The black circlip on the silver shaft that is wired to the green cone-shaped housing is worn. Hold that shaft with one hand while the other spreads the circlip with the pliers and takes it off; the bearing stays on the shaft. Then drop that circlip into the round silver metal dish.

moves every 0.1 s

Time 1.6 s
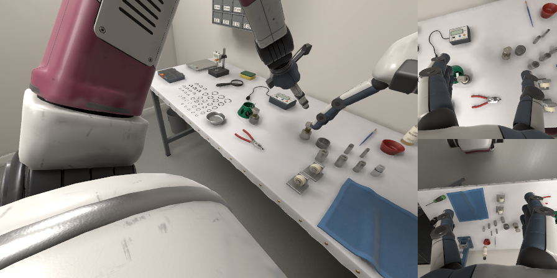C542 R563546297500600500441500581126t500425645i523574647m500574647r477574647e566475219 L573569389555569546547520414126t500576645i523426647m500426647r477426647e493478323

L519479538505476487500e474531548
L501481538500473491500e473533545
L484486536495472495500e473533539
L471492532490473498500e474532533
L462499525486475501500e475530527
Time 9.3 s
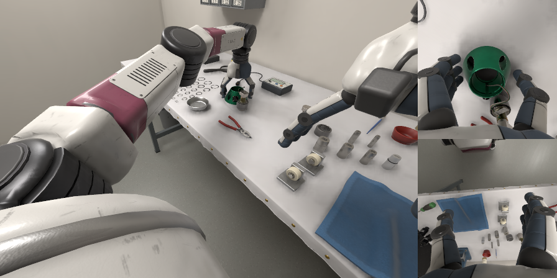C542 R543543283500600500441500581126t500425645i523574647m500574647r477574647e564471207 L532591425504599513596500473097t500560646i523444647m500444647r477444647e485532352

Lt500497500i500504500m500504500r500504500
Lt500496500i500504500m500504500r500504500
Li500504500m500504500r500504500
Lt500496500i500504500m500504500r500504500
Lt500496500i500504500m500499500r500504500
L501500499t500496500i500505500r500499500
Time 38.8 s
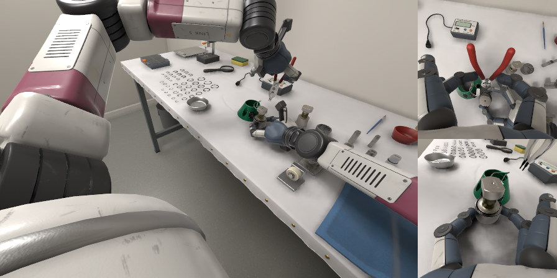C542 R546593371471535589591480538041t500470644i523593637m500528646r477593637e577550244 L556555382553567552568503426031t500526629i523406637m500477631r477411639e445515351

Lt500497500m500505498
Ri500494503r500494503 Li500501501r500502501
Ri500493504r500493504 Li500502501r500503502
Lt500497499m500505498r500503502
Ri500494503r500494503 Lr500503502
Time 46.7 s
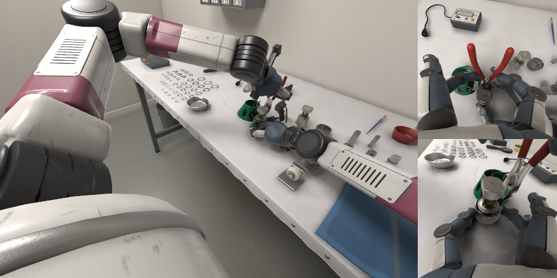C542 R546593371471535589591480538041t500470644i523578645m500528646r477578645e577550244 L552568378553563557572503430030t500525629i523408638m500477631r477408637e443520353

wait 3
L500500500
L500501500
hold
L500501500
hold
hold
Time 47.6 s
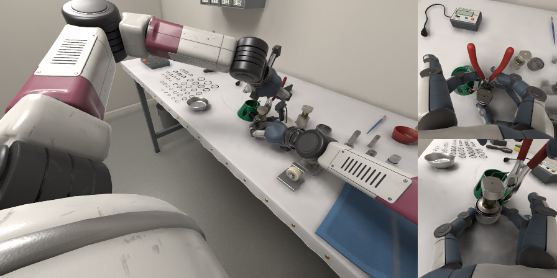C542 R546593371471535589591480538041t500470644i523578645m500528646r477578645e577550244 L552569378553563557572503430030t500525629i523408638m500477631r477408637e443520353

hold
Lt500496498i500497497m500507497r500503502
L499500500i500499499r500506504
Lt500495498i500501500m500507497r500507504
Lr500507504
Li500499499r500507504
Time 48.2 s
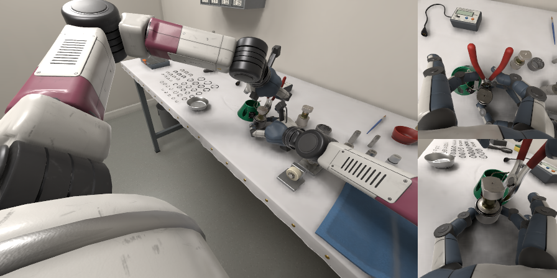C542 R546593371471535589591480538041t500470644i523578645m500528646r477578645e577550244 L552569378553563557572502430029t500525629i523413641m500477631r477414641e443520353

Li500498499r500506503
Lr500506503
hold
hold
L500498500502500498500t500497498i500498499m500506497r500499500
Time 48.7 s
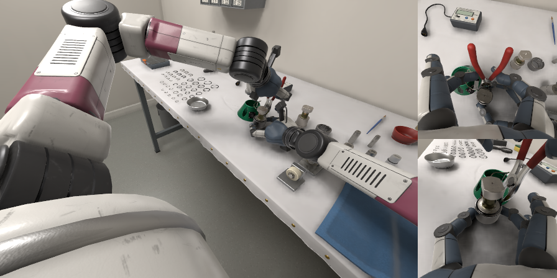C542 R546593371471535589591480538041t500470644i523578645m500528646r477578645e577550244 L552569378553563557572502430029t500524629i523411640m500477631r477422645e443520353

L501496500504500496500i500498498r500497499
L501493500505500494500t500497499i500497498m500505498r500496498
L501491501506501493500i500496497r500496498
L501489501507501492500t500497499r500495497
L501489501507500492500i500496497
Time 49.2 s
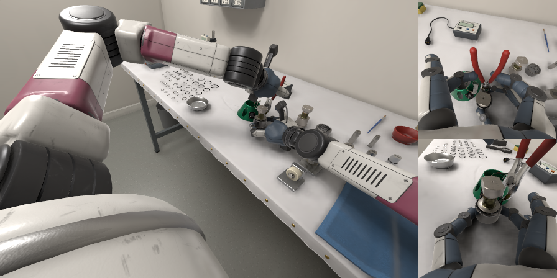C542 R546593371471535589591480538040t500470644i523578645m500528646r477578645e577549244 L553566379560551562572501430032t500525630i523410640m500476632r477416642e440523353

L502490500507500492500i500496497r500496498
L502490501507501493500i500495496
L502489502505501495500r500498499
L502488502503500497500r500499499
L502487501m500509496r500499499
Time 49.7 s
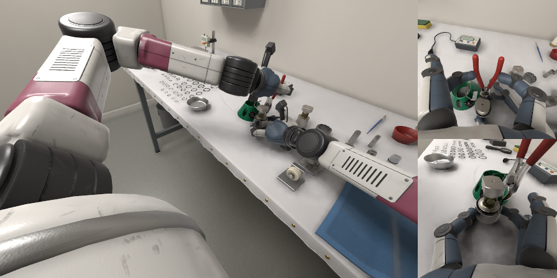C542 R546592371471535589591480537040t500471644i523578645m500529646r477578645e577549244 L553562379564539566571501430037t500527631i523410639m500473633r477412640e438525353

L502488501
L501494501
hold
Lt500498499i500495496m500502500r500499500
L500501500t500501500i500487490m500501502r500486490
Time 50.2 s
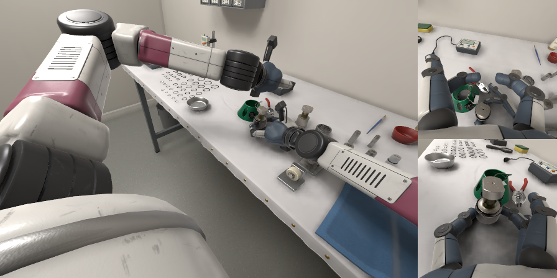C542 R546593371471535589591480538040t500470644i523578645m500529646r477579645e577550244 L554558380565538566571501430023t500522629i523410639m500482629r477411639e439524353

Lt500498501m500503502
Lt500496500m500504501r500490492
Lt500495500m500505500
Lt500495500m500505500
Lt500496500m500505500
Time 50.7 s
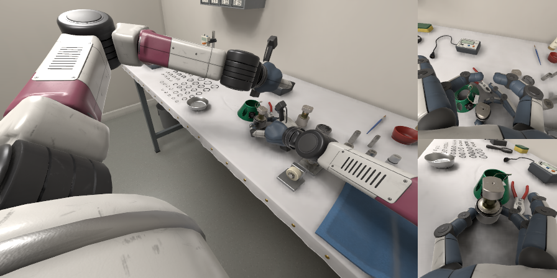C542 R546593371471535589591480538040t500470644i523578645m500529646r477578645e577550244 L554558380565538566571501430014t500519629i523399631m500487631r477398630e439524353

Lt500496500m500505500
Lt500496500m500505500
Lt500496500m500505500
Lt500495499m500505500
L500500500499500500500t500503499i500498498m500492500
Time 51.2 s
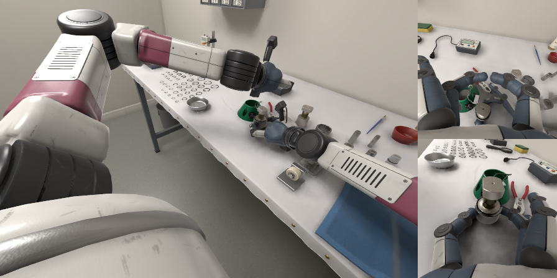C542 R546593371471535589591480538040t500471644i523578645m500529646r477578645e577550244 L554558380565538566571501430002t500513630i523399630m500494631r477398630e439524353

L501500503497500503500t500513499m500482500
L501499506494499506500t500521501m500474501
L502500510490498509500t500521507m500472512e510489499
L503500512487498511500t500522514m500476515e513488500
L503500513485498512500t500517514e516485499
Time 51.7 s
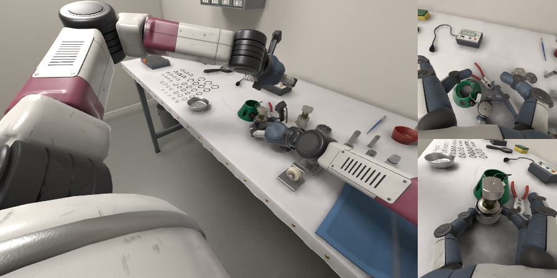C542 R546593371471535589590480538040t500470644i523578645m500529646r477578645e577550244 L555559383559552562573500431050t500532633i523399631m500465639r477398630e442520353

L503499513485498512500t500511509m500494505
L503498513485497512500
L503500513486497512500
L503501513486498512500
L503502513485498512500
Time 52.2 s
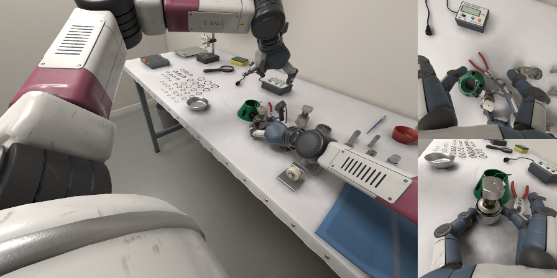C542 R546593371471535589591480538040t500470644i523578645m500529646r477578645e577549244 L556559391540580545576499435075t500547645i523399631m500454647r477398630e454512351

L503504514485498512500
L504507514486498512500
L504511515486497512500
L504516516486497512500t500501500
L504523517488498511500
